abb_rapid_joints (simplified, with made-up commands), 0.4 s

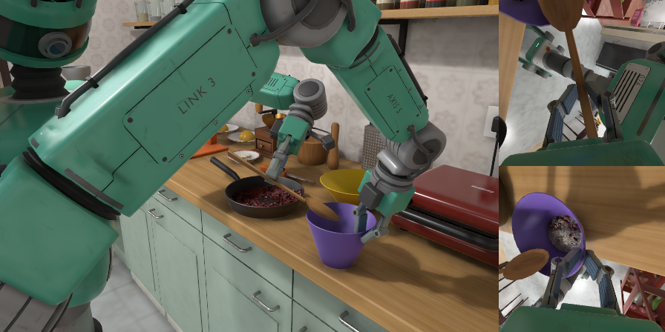R joints 132 -12 13 83 25 -50 -12, 550 -50 95, -8 34 -94, 21 -92 -35, 7. L joints 103 32 74 89 -26 -85 17, 426 107 173, -64 -47 -61, -21 -65 73, 16. Torso joints 293. Base. Camera 140 -589 469, 30 89 -34, 94 -33 -2
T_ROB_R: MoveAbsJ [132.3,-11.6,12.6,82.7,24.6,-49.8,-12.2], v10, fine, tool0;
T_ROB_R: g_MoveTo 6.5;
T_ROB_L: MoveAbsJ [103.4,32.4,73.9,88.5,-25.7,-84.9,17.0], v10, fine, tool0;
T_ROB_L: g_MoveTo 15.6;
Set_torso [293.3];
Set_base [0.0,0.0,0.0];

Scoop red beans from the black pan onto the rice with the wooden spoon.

T_ROB_R: MoveAbsJ [132.3,-11.7,12.5,82.7,24.6,-49.9,-12.1], v10, fine, tool0;
T_ROB_R: g_MoveTo 0.0;
T_ROB_L: MoveAbsJ [110.6,33.0,73.6,90.5,-32.7,-91.6,17.0], v150, fine, tool0;
T_ROB_L: g_MoveTo 0.0;
